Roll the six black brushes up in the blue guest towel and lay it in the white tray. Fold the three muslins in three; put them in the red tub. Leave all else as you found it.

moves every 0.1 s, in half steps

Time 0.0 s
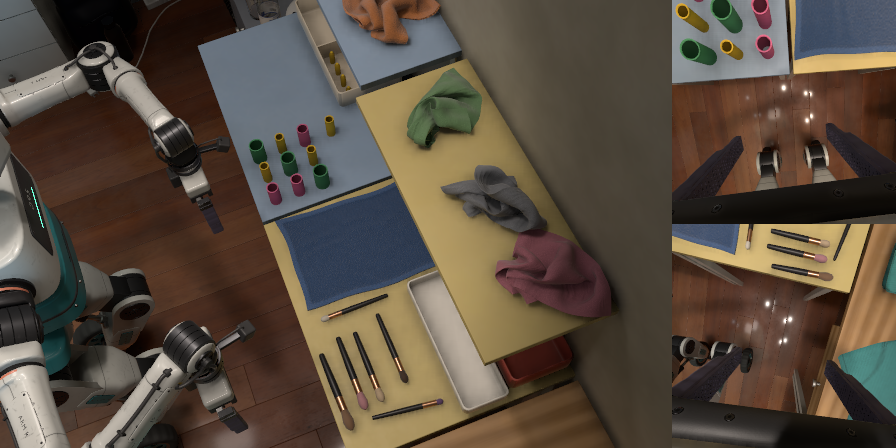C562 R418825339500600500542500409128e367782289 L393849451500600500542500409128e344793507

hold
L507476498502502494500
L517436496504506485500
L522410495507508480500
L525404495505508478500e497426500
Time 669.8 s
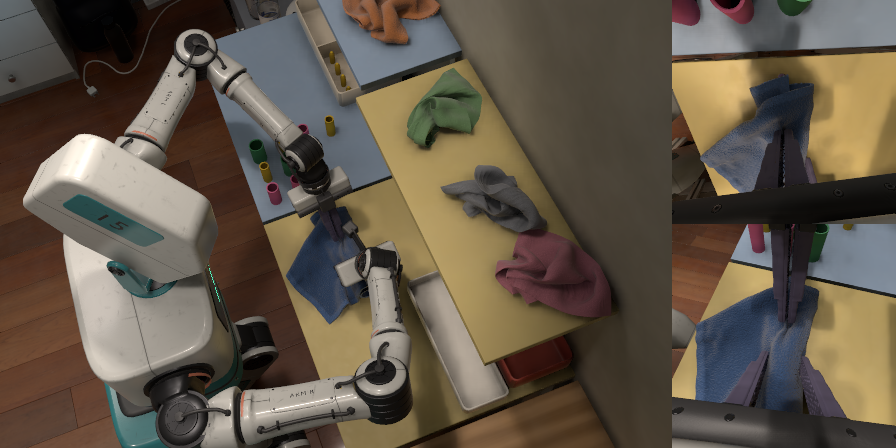C562 R472875426476587544590503544048e490785328 L464872440517596477589495544003e399782502

hold
R497502500500498500497
hold
R499504502500500500497
hold
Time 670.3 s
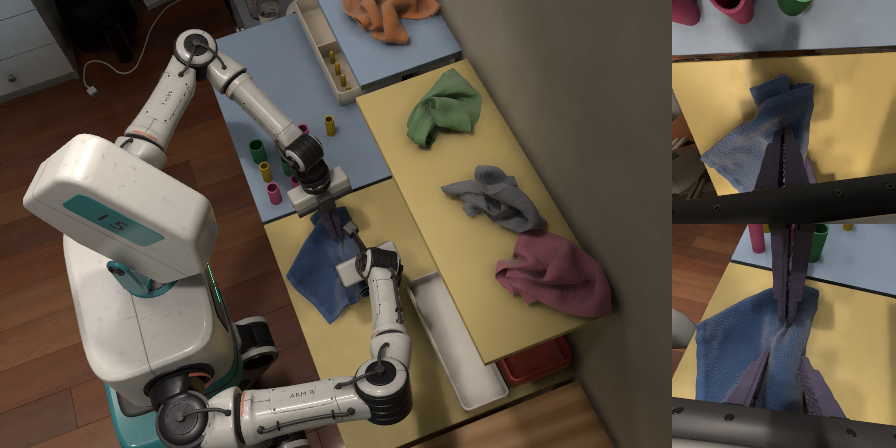C562 R472875426475586544590503544047e490785328 L464872440517596477589495544003e399782502

R497502500499498502497
hold
R499504502500498500497
hold
hold
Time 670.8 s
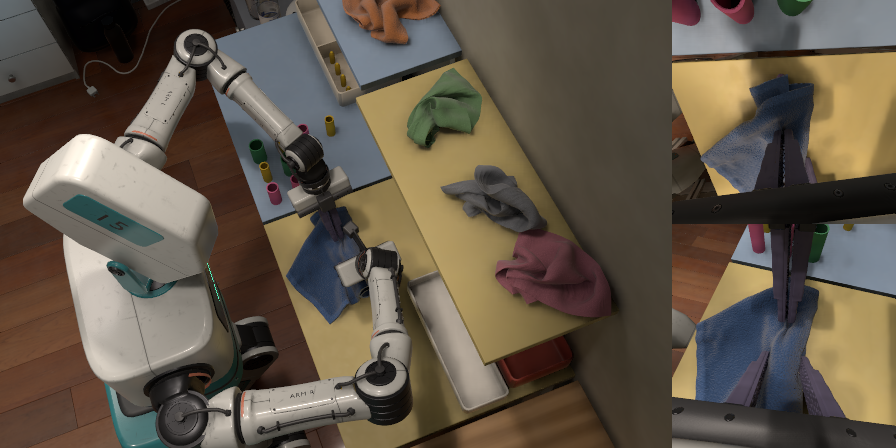C562 R472875426475586544590503544047e490785328 L464872440517596477589495544003e399782502

hold
R497504500499500502496
hold
R499502502
hold
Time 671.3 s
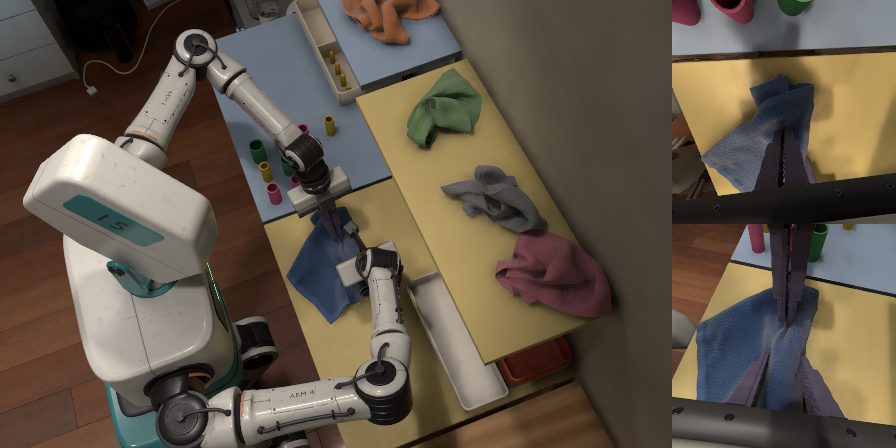C562 R472875426475587544590504544045e490785328 L464872440517596477589495544003e399782502

R499504502500498500496
hold
hold
hold
R499498502 L504500501
R499494502 L504494501
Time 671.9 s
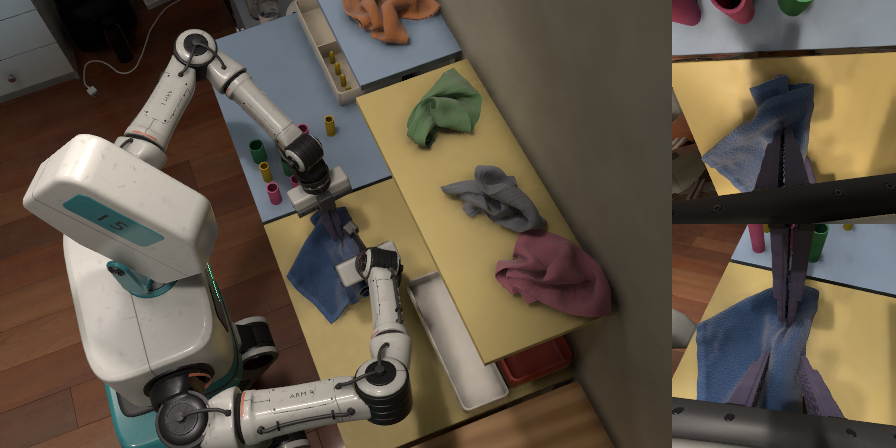C562 R472875426475587544590503544044e490785328 L464871440517596477589495544003e399782502

R499490502501498498500 L503488500501498498500
R499484502503498497496 L503482500501500496500
R500482500503500497500 L503478500501500496500
R502482501 L500478500503500497500
R502482501503500497496 L500478500503500497500
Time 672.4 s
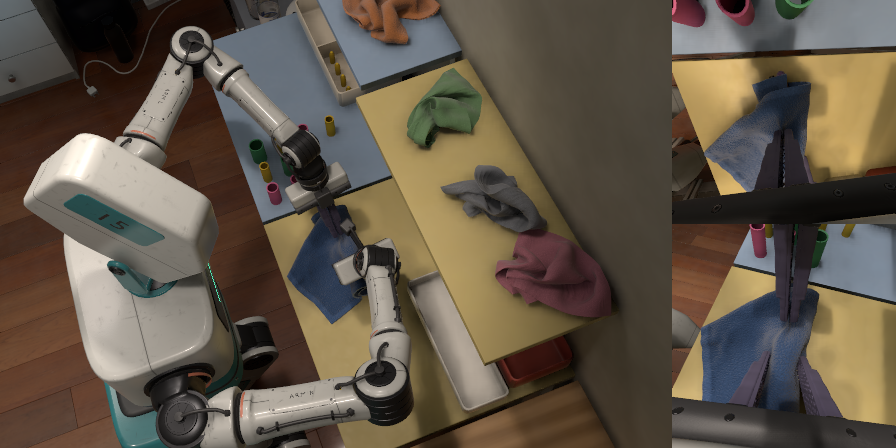C562 R472871426477587544589501545043e490783327 L464867441519596479589492545004e397780502

R502482501 L500480500
R500486500503500497500 L500484500501500498500
R500490500 L500488500501500498500
R503494500 L500492500
hold
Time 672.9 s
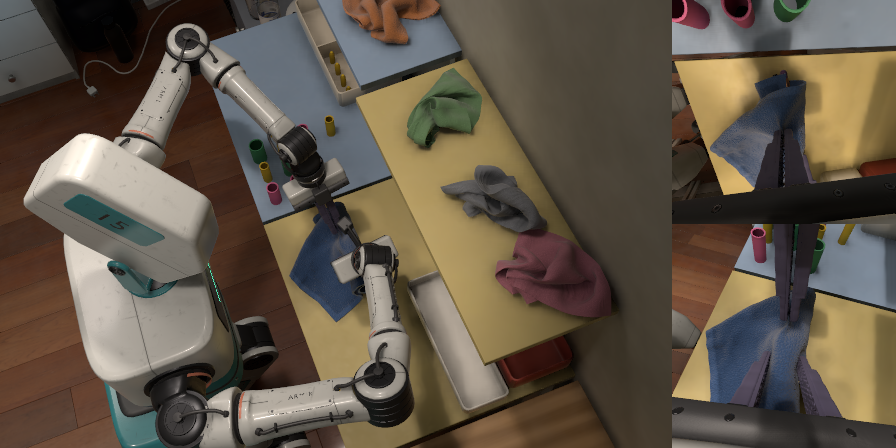C562 R472868426478586546589499545042e490780326 L464863441521596480589490545003e396779502

hold
R500500500
hold
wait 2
R500492500500502497500 L500494500501500496500
R500486500501502496500 L500486500
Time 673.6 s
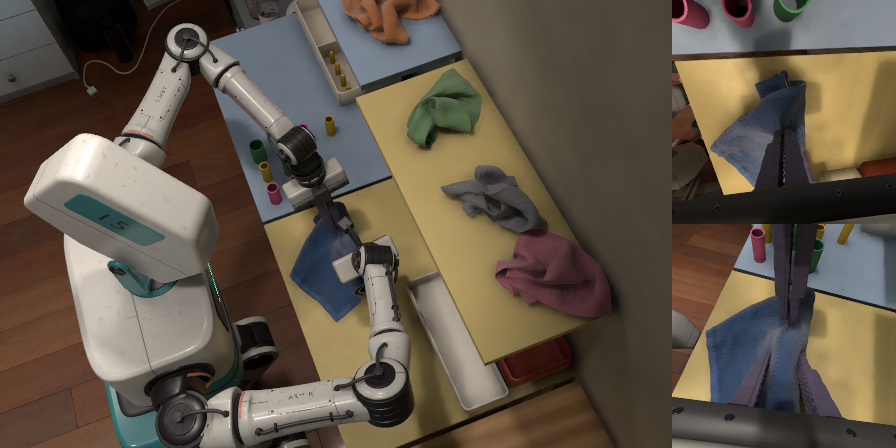C562 R473867426479586546589498545042e490779326 L464862441522596480589489545003e395778503

R500480500504500495500 L500480500502502494500
R503478500504500495500e497474497 L503478500504502495500
R502474501502502494496e496470499 L503476500504502495500
R500474500502502494496e496474499 L502474501504502493500
R502472501504502493500 L502474501504500493500
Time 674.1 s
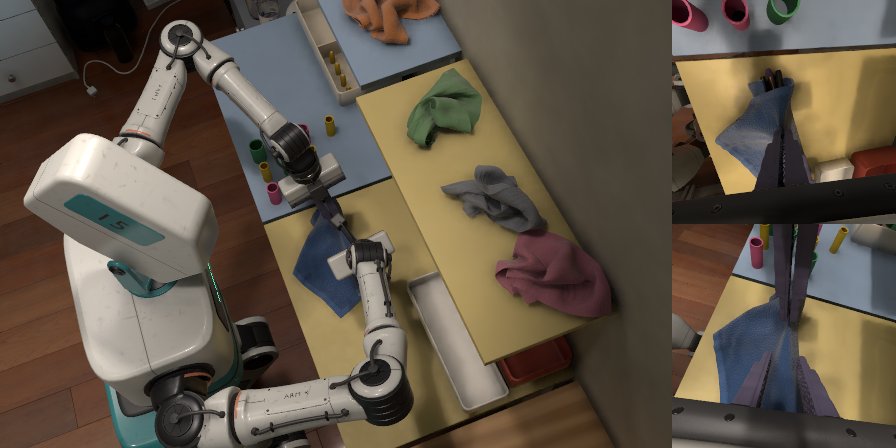C562 R473862426484586548590493544039e489773325 L465857441526595482589484543003e393776503

R504470501504500493500 L502472501504500493500
R504470501504500493500 L503468503504502493500
R504468501504502493496 L504468501504502493500
R503468503504502493500 L504470501505502491500
R505468504504502493496 L506470502505502491500
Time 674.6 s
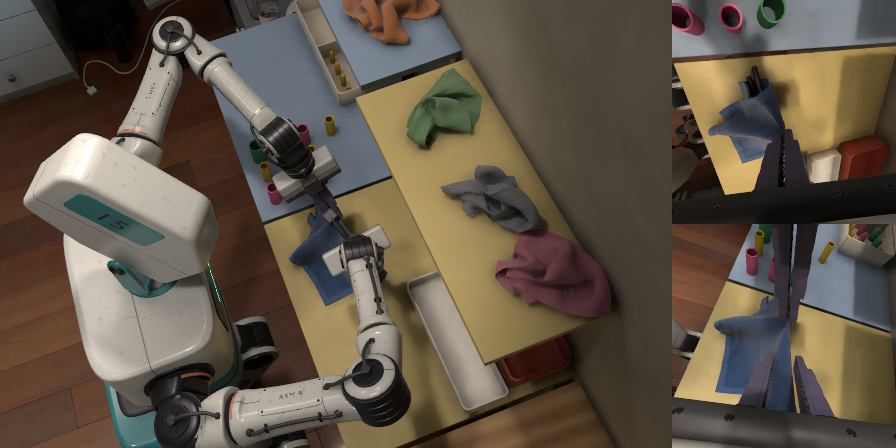C562 R474852426491585552589484542031e487765323 L465848441533593486588475541003e391774503

R503472503504502493500 L505472504504502493500
R503484503502502494496 L503484503501502496500
hold
R500502500500500500496
L500500500
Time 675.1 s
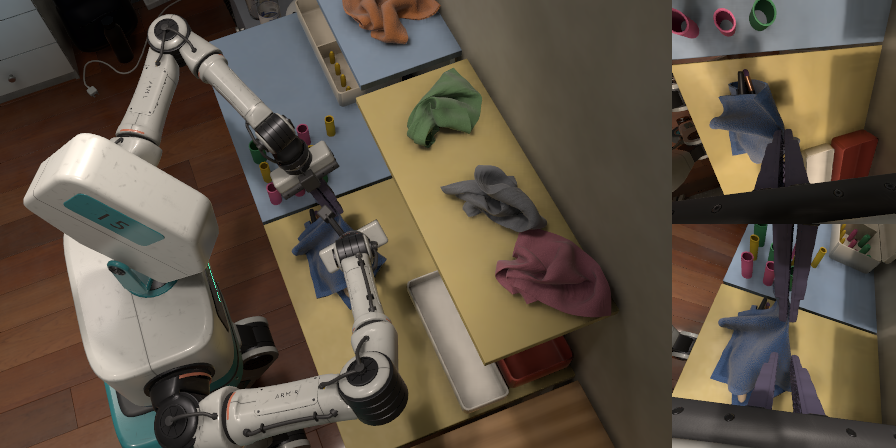C562 R474849427495585553589480540019e486762323 L466844442536592486587472540003e389773504

R500500500500500500496
hold
R500498500500500500496
hold
R500500500500500500497
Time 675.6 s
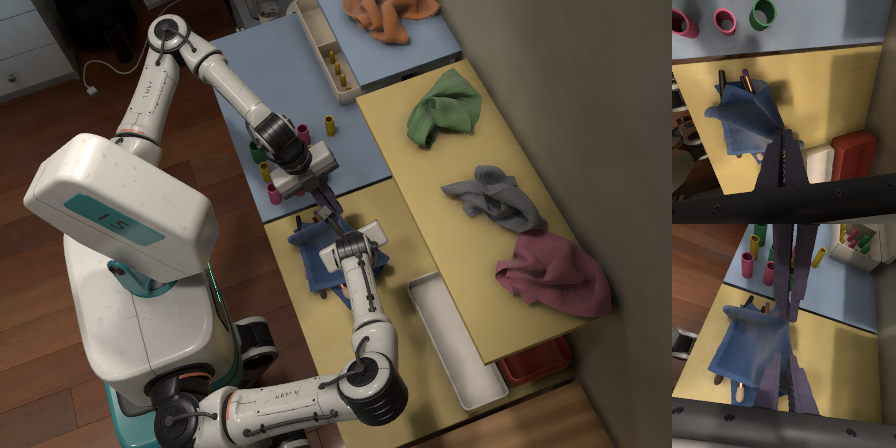C562 R474848427495585553589480540011e486762322 L466844442536592486587472540003e389773504

hold
R500500500500500500497
R500500500
hold
hold
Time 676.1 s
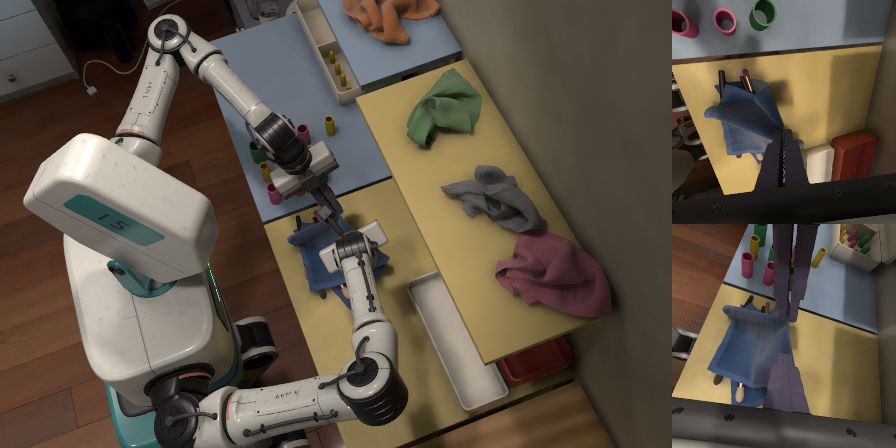C562 R474848427495585553589480540000e486762322 L466844442536592486587472540003e389773504

hold
hold
hold
hold
hold
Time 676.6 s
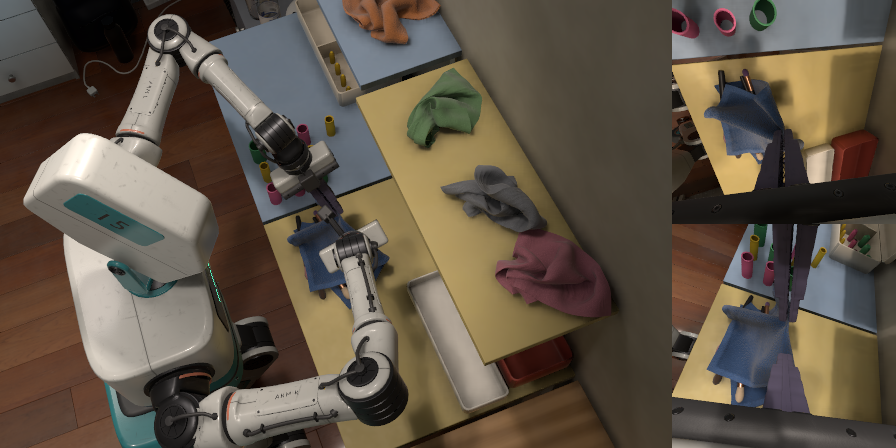C562 R474848427495585553589480540000e486762322 L466844442536592486587472540003e389773504

hold
R494500498494508508508 L504504501496500502500
R487502494487518518512 L506508502492500506500
R484502494485522521500 L506510502489502507500
R487502494485522521516 L509508502490502505500
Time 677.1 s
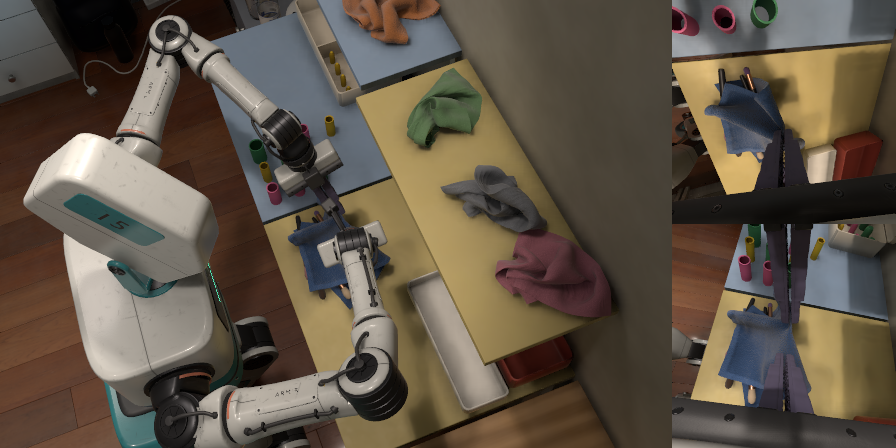C562 R472849426492588547595492532012e486762325 L467846442532593481588477541003e389774504

R485500493485520521500 L509508502492500506500
R485500493485520521505 L507510501491500508500
R485500493485520521500 L506510502489500507500
R485502493483520520505e497500519 L506510502489500507500
R484500494483520520500e496498520 L507508504491502508500
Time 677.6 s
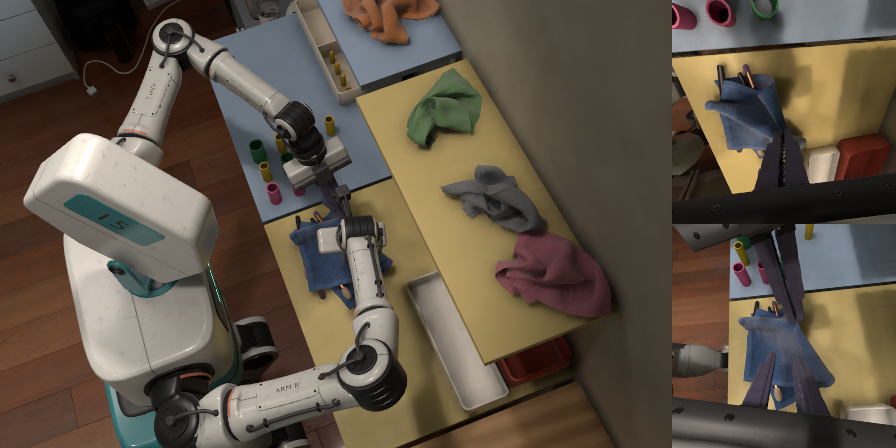C562 R468849424482591536598514512026e486763329 L469848443527593473590487542003e390776504

R485500496485522521504e497500516 L507508501491502508500
R487500494485522521500e501508511 L506510502491500508500
R485500493485520521505e501510511 L506510502491500508500
R484500494485520521500 L506510502489500507500
R484500494485520521505 L506510502489500507500
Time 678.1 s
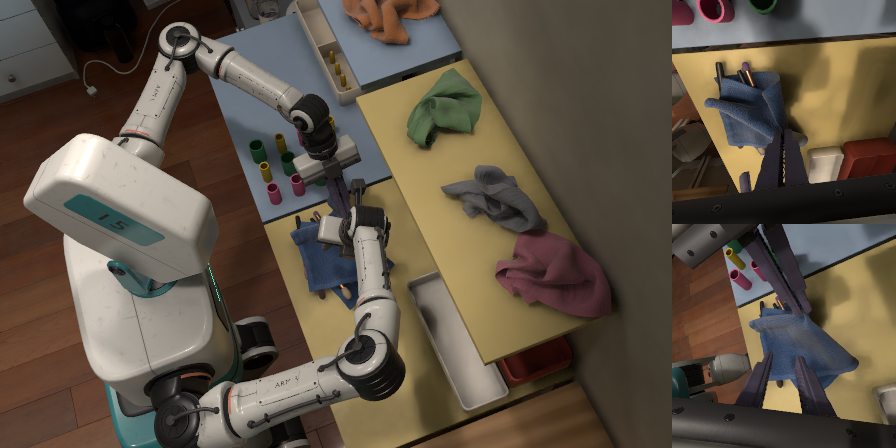C562 R464849422470591527593534489035e485765332 L471851443520591464591497542003e393779504

R483498496485520521500 L507508504491500508500
R484498497486522520500 L507508501492502506500
R480504504492526512500 L504504501495500503500
R475508511499532502504
R474508515501534496500e487462502 L500500500
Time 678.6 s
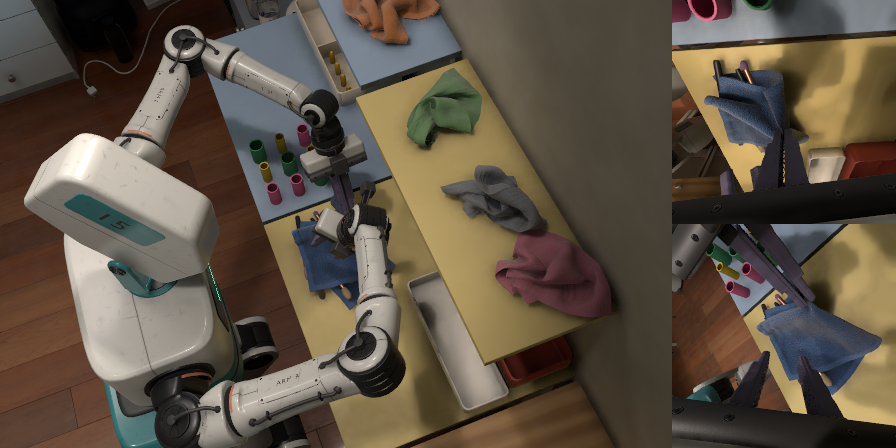C562 R459849423465589527583544464044e485765334 L472853444516590459591503542003e394781503

R476510516501534496500e481454513
R474510518500534497500
R474510515501534498504
R474510515503534497500
R474508515503534497500
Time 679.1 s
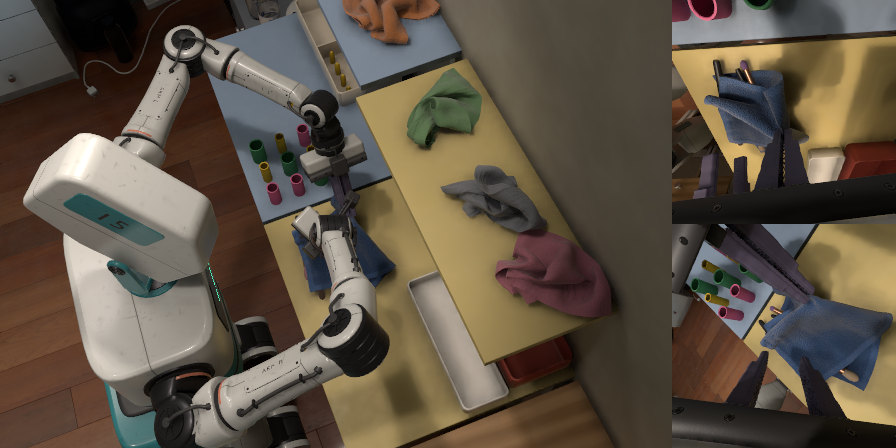C562 R452852427478590537568542440048e478752339 L472853444516590459591503542003e394781503

R474508515500536497500
R477510512500534497500
R486506507500520500500e465474528
R496502502500506500503e512514495
Re537534479
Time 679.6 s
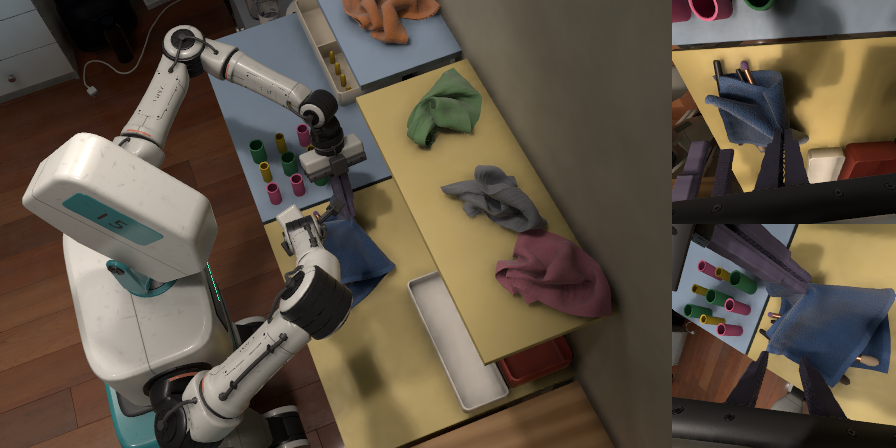C562 R447854430489590541554541426048e468743348 L472853444516590459591503542003e394781503

Re542542475
Re545550475
Re543554474
Re542558472
Re539566476
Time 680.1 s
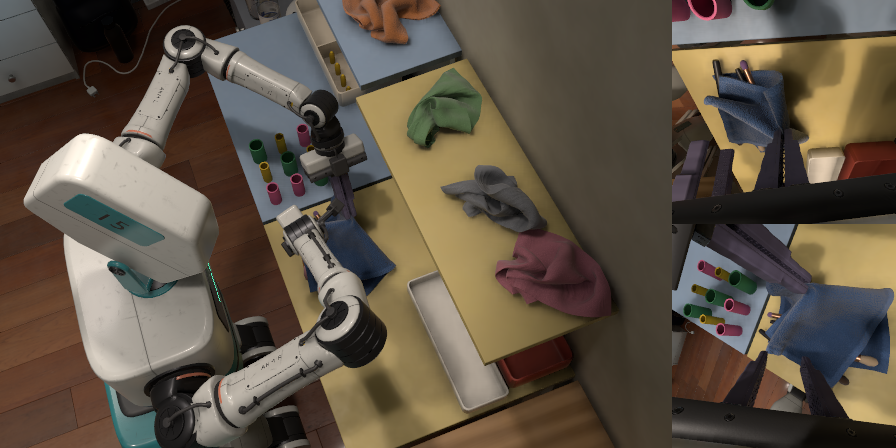C562 R447854430488590541554541426051e480756341 L472853444516590459591503542003e394781503

Re535572477
R495502503500510500500e518548494
R484506510501524498503
R476508513503532497500
R476510513500534497500
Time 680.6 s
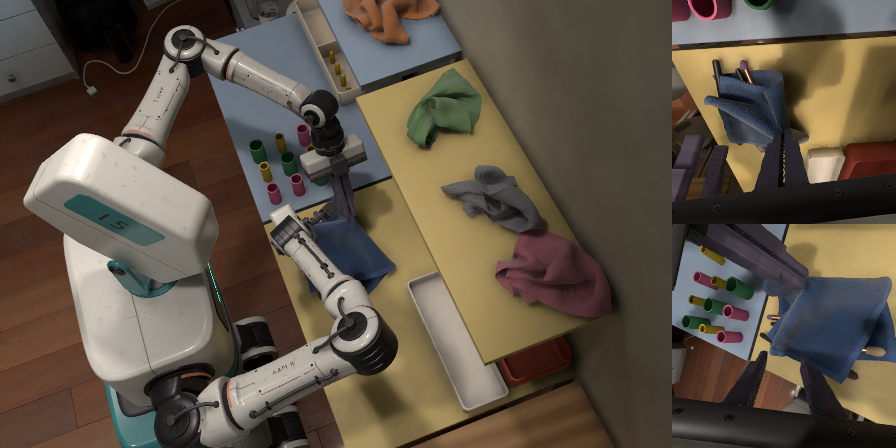C562 R444855431496590543543541420051e482764343 L472853444516590459591503542003e394781503

R482508509501526498500
hold
R497500500500502500500
R500500500
hold
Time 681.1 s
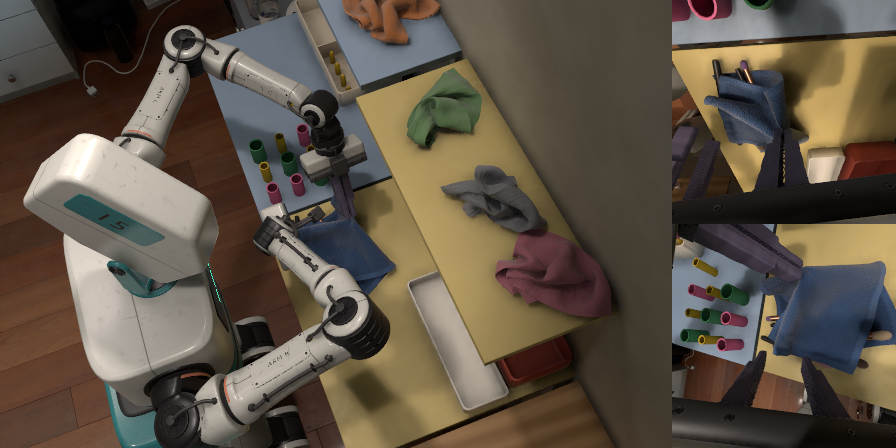C562 R442856433501590544534541415054e480763348 L472853444516590459591503542003e394781503

hold
hold
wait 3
R501504508497502500500
R500506518496504499503
R501510524496506499500
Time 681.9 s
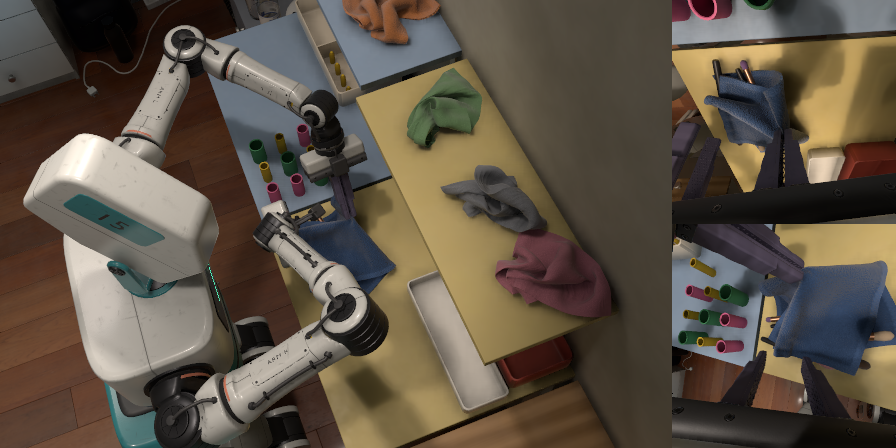C562 R442857434502591542533539414054e479764350 L472853444516590459591503542003e394781503

R501514524496506499504
R502518520494504500500
R501520517
R501524511497500500500
R501526508497500500500e494512516
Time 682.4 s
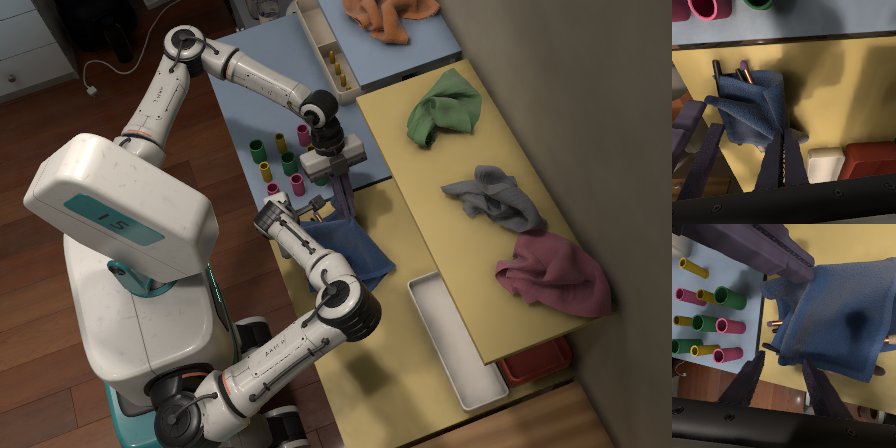C562 R442862440503592538530535411058e477768356 L472853444516590459591503542003e394781503

R500528506497500500500e495510512
R502528504499500502500e497514510
R502526501499500502497
R500520503500500500493
R499512502
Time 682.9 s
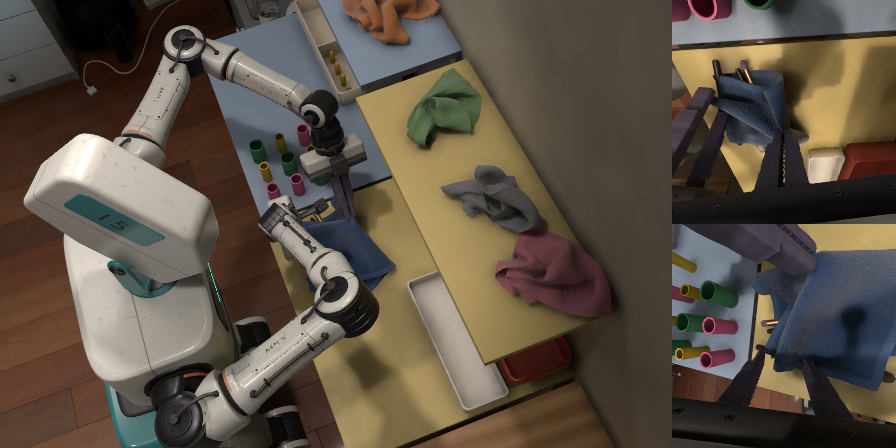C562 R442868441503593536530534411058e476772359 L472853444516590459591503542003e394781503

R497506503500500500493
hold
R500502503500500500493
R500504503
R499504502500500500490
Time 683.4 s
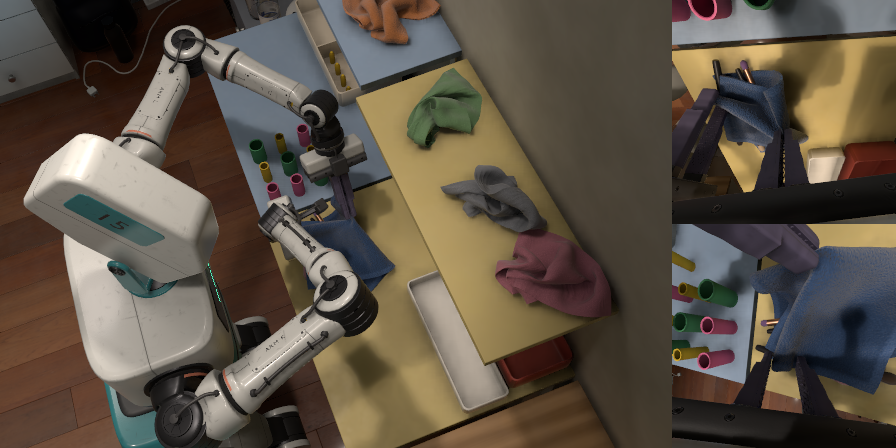C562 R442870441503593536530534411037e476773360 L472853444516590459591503542003e394781503

R499502502500500500490
R499502502500500500490
R500504500500500500490
R500504500500500500491
R501504498
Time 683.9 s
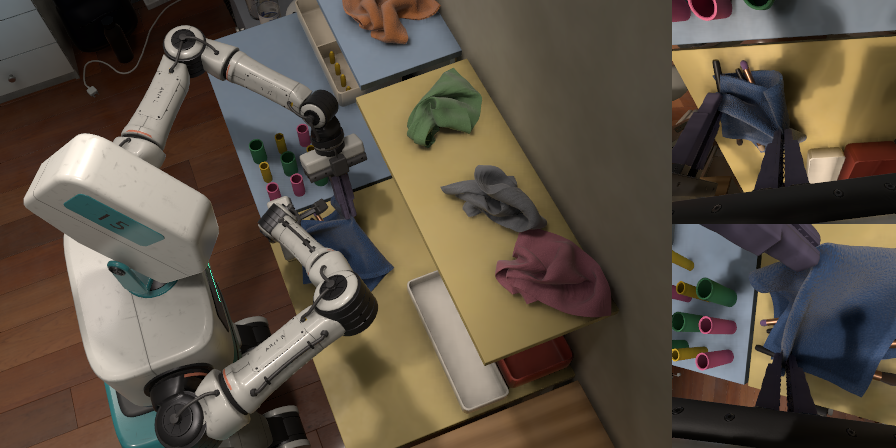C562 R442871441503593536530534411007e475773360 L472853444516590459591503542003e394781503

R501504498
hold
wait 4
R500502500500500500496
R500502500500500500497
hold
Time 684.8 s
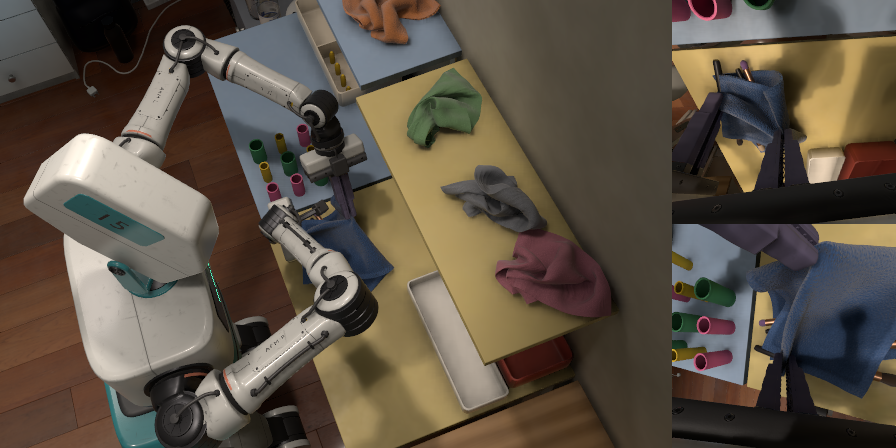C562 R442872441503593537530534411005e476774360 L472853444516590459591503542003e394781503

R498500499
hold
hold
hold
R500500500500500500509
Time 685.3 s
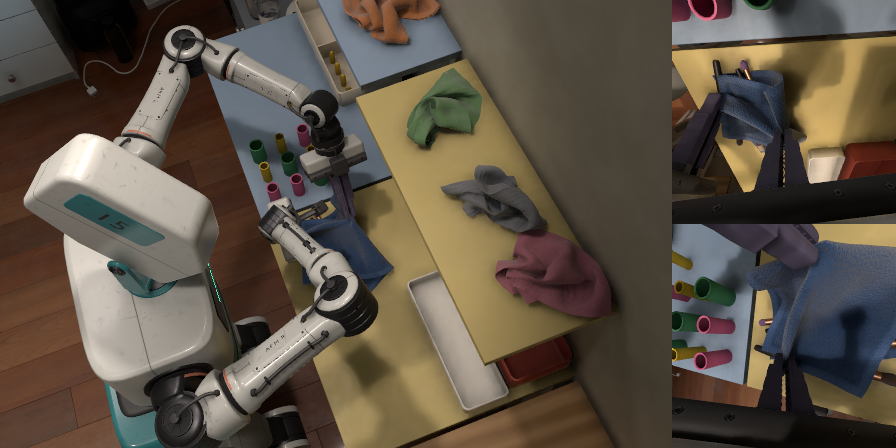C562 R442871441503593536530534411007e476773360 L472853444516590459591503542003e394781503

hold
R502500501500500500509
hold
R500500500500500500509
hold
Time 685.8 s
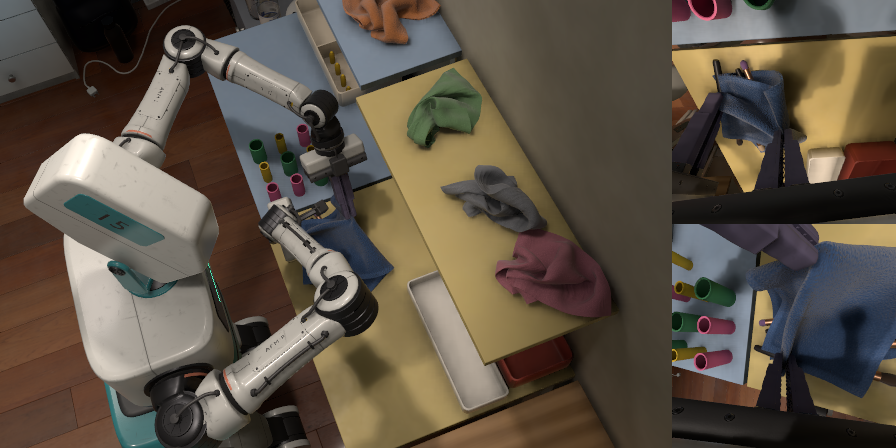C562 R442871441503593537530534411007e476773360 L472853444516590459591503542003e394781503

R500500500500500500509
hold
R500502500500500500509 L500500500500500500523
hold
hold
hold
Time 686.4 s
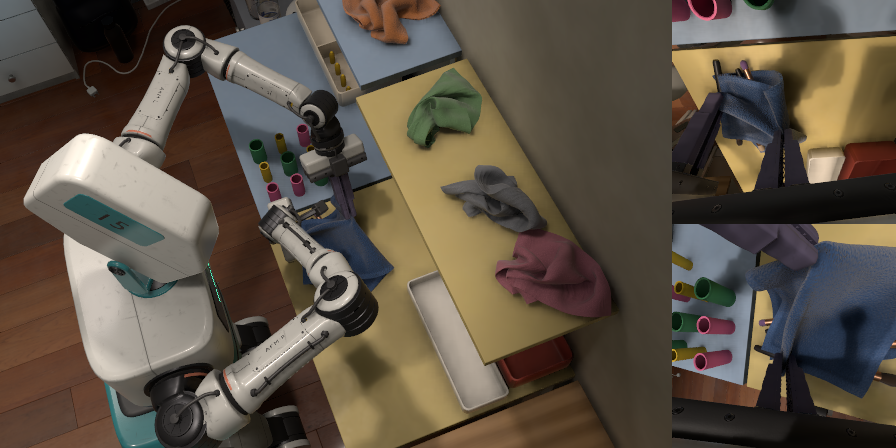C562 R442872441503593537530534411007e476774360 L472853444516590459591503542003e394781503

hold
hold
hold
hold
R500496500 L497496503
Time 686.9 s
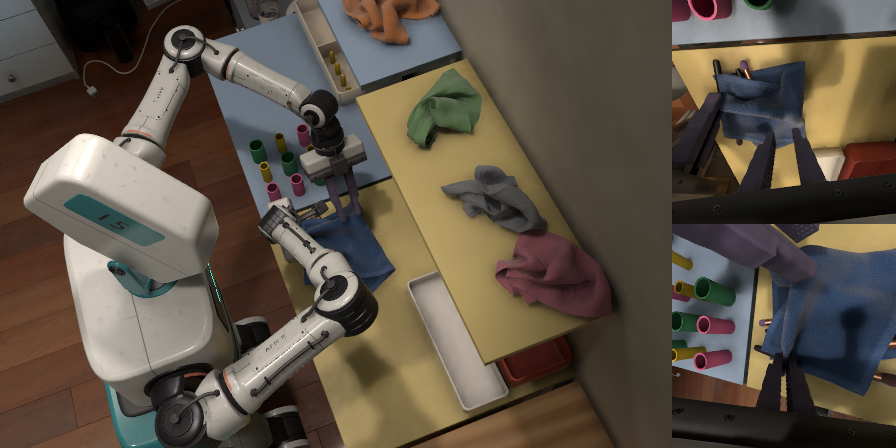C562 R442872441503593537530534411007e476774360 L472853444516590459591503542026e394781503

R501488498502500501500 L492490512498500499500
R504480495503498503500 L488482521498500496500
R504474493506498502500 L484478525498500496500
R505472491506498502500 L481478528498502496500
R506472492506500502500 L479480534500502494500
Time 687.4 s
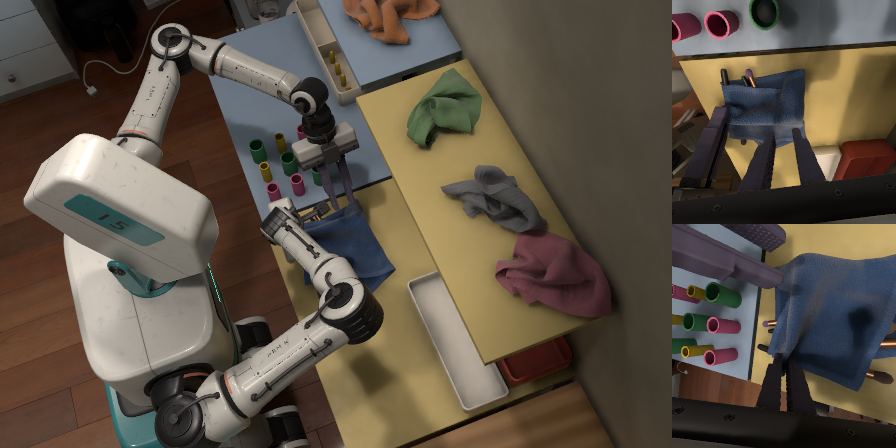C562 R443866440501592540531538413007e478771356 L469848449519589458591501542026e387781505

R506470492506500502500 L476480537501500493500
R508466491504498501500e507478477 L473480540504500493500
R513464490504498501500e508476472 L471482544505500491500
R516464490504498501500e509478468 L471484546505500491500
R519464490 L470486548504500493500
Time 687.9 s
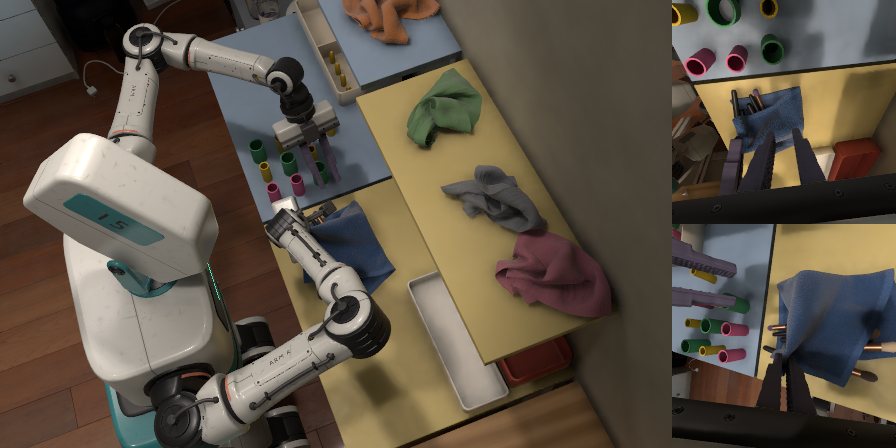C562 R446857437499590544531542415007e481766348 L461843461526588460591492542026e371782507

R522462490503498500500 L470486545
R525462492504498498500 L468488541501500498500
R529464493 L468490538503500500500
R529466496503500500500 L467492535
R530470499504500498500 L470492529503500503500
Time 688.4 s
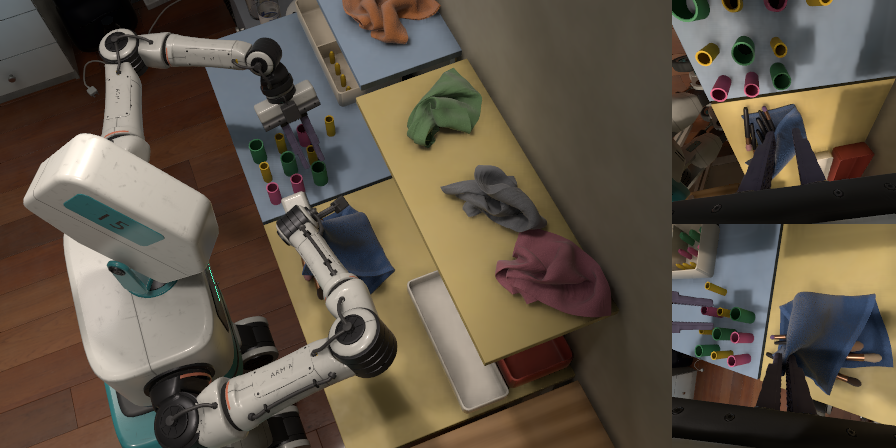C562 R453847435499588547532544416007e483762339 L453840472528588462590489542026e359784506

R530472499504500495500 L471494525
R530472502504500495500 L475496520503500503500
R530476505505500494500 L481496516
R533478504505502491500e496482489 L491498508503500500500
R532480506506502490500
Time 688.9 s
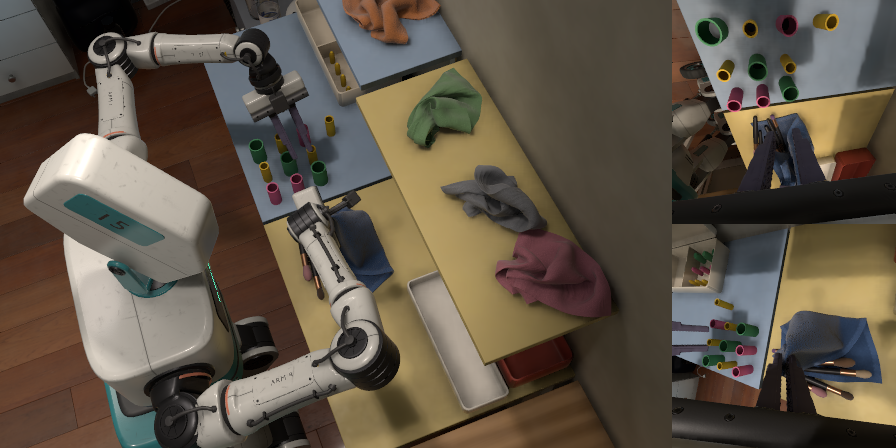C562 R461840436504586551534546418007e483759334 L447838477527589464590489541026e354785505

R532482506506504490500
R530484507505504491500
R528486508503504490500
R525488508503502490500
R523490507505502491500
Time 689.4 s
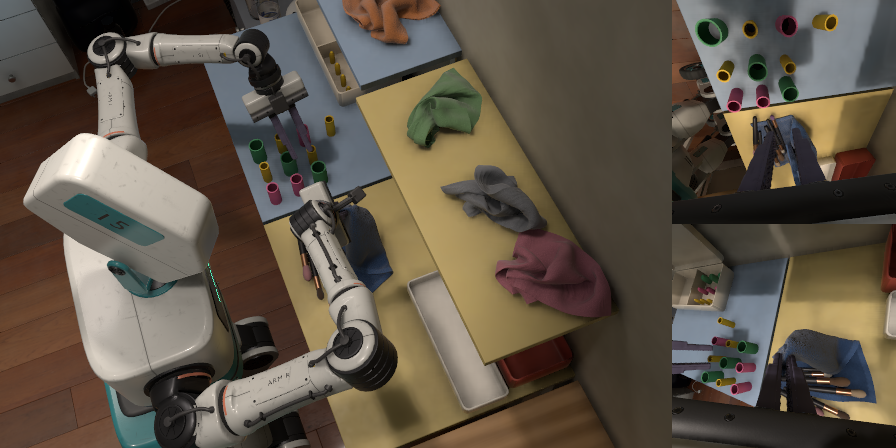C562 R469836438513583554537546419007e482757333 L447838477527589464590489541026e354785505

R517492504
hold
R502500501501500498500
hold
hold
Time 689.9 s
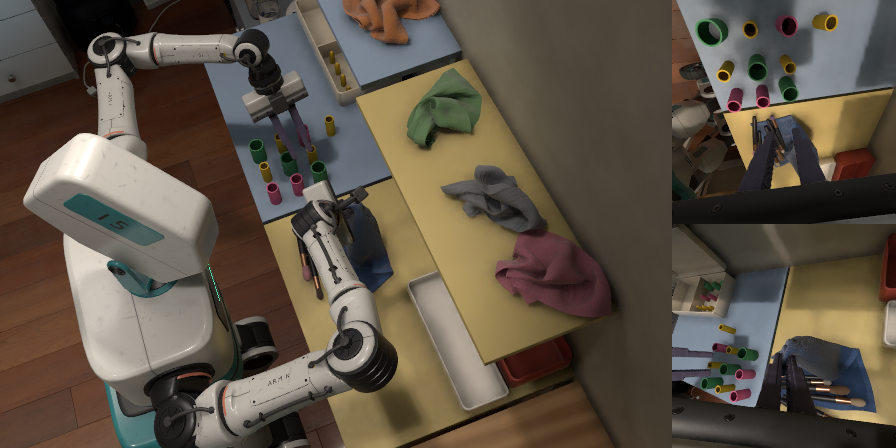C562 R472835438516582555537547420007e482757333 L447838477527589464590489541026e354785505

hold
hold
hold
hold
R509500505501502498500
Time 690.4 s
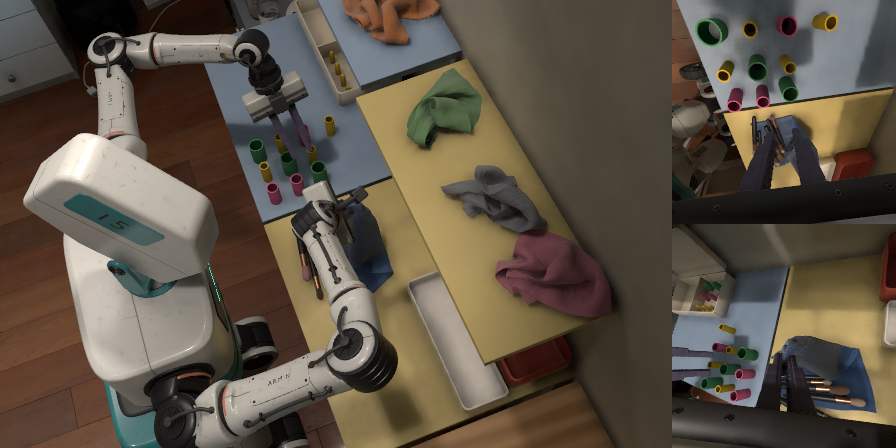C562 R471835438516582555537547420007e482757333 L447838477527589464590489541026e354785505

R518500507502504494500
R523502509504504493500e498498506
R526500509506506492500e496496505
R529502512508506491500
R531504513508506491500
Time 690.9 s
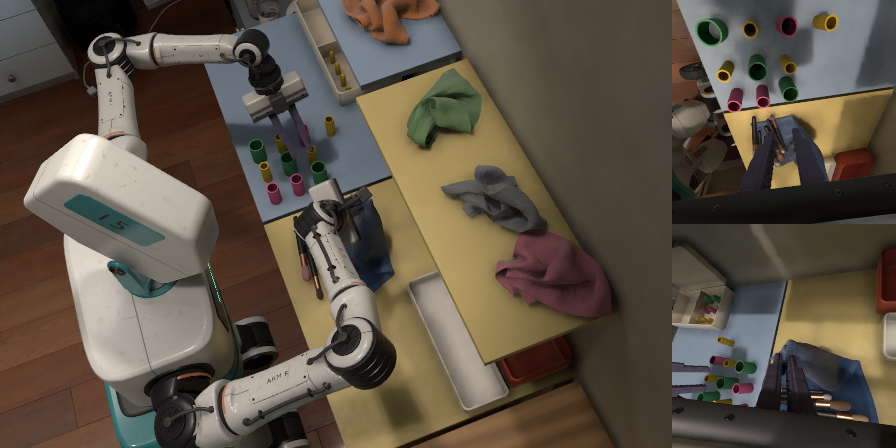C562 R478835441523578558537548420007e482757334 L447838477527589464590489541026e354785505

R532504512506506492500
R534504513506506492500
R534508513504504493500
R535508514504504493500e501508511
R537510515
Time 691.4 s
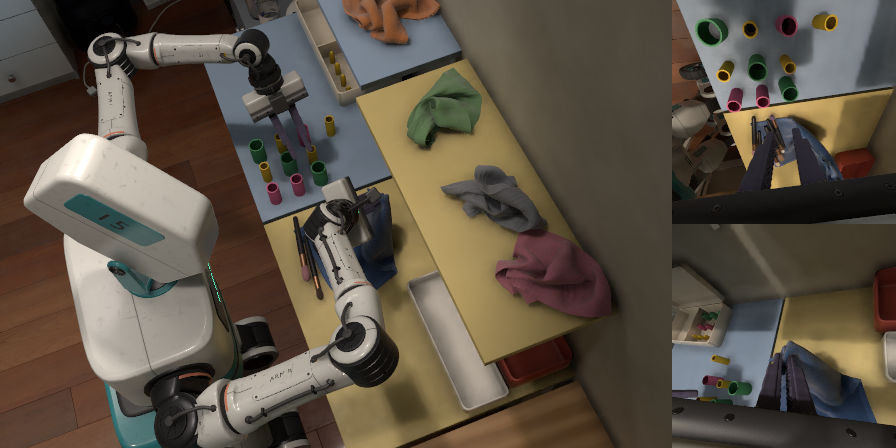C562 R486837444531574560536549421007e483760336 L447838477527589464590489541026e354785505

R537512515
R537516515501500498500
R537520515
R537526515501502498500
R537528515e501520514
